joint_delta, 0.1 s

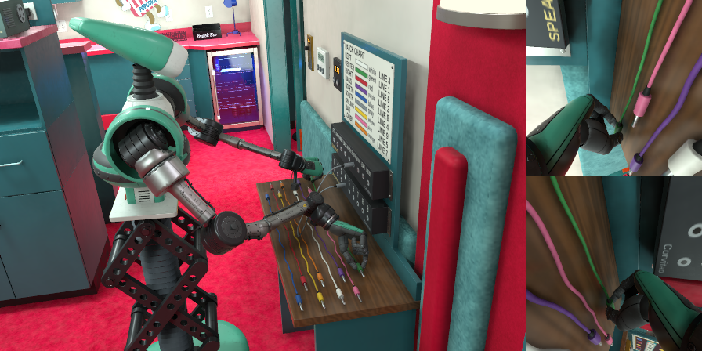R joints 37 23 -51 77 -17 -80 30, 570 -259 821, 0 -72 -70, 100 0 0, 1, tips 15 36 123, 16 59 124, 7 45 63, -10 41 57, -22 41 52. L joints 39 40 -57 82 -6 -68 30, 571 354 820, 7 71 -70, -100 10 0, 1, tips 15 -35 124, 16 -58 126, 6 -44 69, -10 -40 61, -21 -40 55. Torso joints 318. Base. Camera 216 -1347 1638, 8 91 -41, 99 -13 -8

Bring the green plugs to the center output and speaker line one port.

R505508509529509478480499t500503499i500497499m500500499r500500500l500500500 L506513511531517478481499t501493498i501507498m500500497r500499497l500499498 B500500500
